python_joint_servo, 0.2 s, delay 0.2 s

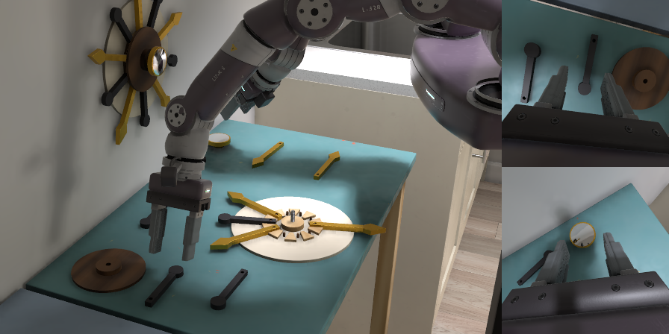R joints 6 15 93 48 67 -25 147, 486 -325 924, 47 -45 -76, -71 -71 -2, 52. L joints -7 67 22 52 -36 38 -76, 589 205 888, 14 35 -93, 93 -37 0, 50. Torso joints 834. Base. Camera 482 1223 1550, -2 -89 -45, -100 2 1
right.servo_j([0.112, 0.254, 1.631, 0.840, 1.173, -0.440, 2.558])
right.gripper.move(0.052)
left.servo_j([-0.122, 1.168, 0.388, 0.916, -0.624, 0.666, -1.331])
left.gripper.move(0.050)
torso.move(0.834)
base.move(0.000, 0.000, 0.000)

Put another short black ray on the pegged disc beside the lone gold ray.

right.servo_j([0.113, 0.255, 1.630, 0.840, 1.173, -0.440, 2.558])
left.servo_j([-0.081, 1.332, 0.316, 0.792, -0.606, 0.672, -1.411])
left.gripper.move(0.030)
